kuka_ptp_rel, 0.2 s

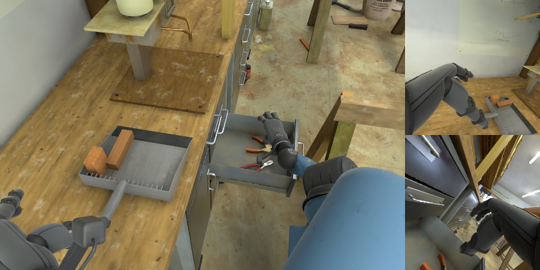R joints -33 14 43 125 -32 -48 73, 256 -670 734, 23 -60 -76, 28 -71 65, 72, tips 17 3 124, 28 91 125, 6 91 125, -17 91 121. L joints 105 9 -25 103 55 -108 84, 519 13 1260, 14 -72 -68, -99 -6 -15, 96, tips 17 13 122, 29 -106 124, 6 -107 125, -18 -107 121. Torso joints 213. Camera 280 135 1616, 18 -63 -76, -97 -23 -4

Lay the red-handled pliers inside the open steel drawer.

R: PTP_REL {A1 0.83, A2 -0.86, A3 0.10, A4 0.26, A5 -1.62, A6 0.14, A7 0.09}
R: GRIP(72.3)
L: PTP_REL {A1 -0.08, A2 0.02, A3 -0.02, A4 0.03, A5 -0.01, A6 0.04, A7 -0.01}
